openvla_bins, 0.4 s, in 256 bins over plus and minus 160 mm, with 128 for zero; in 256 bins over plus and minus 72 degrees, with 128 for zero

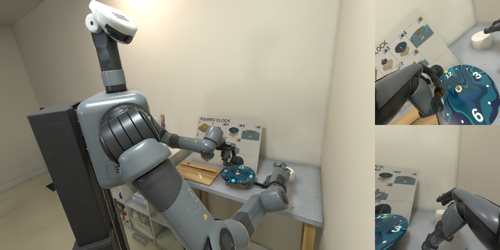R 386 235 829, 13 32 94, 64 -75 16, 96, tips 17 -13 122, 29 104 124, 6 107 125, -18 107 121. L 216 200 929, 13 95 28, -57 30 -76, 6, tips 16 -31 108, 25 -62 108, 6 -45 63, -14 -43 57. Base. Camera 592, -11 -95 -30

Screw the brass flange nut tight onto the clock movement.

128 128 128 128 128 128 255 128 128 128 128 128 128 128 128 128 128 128 128 150 132 110 124 99 119 0 128 128 128 128 128 128 128 128 128 128 128 128 128 128 128
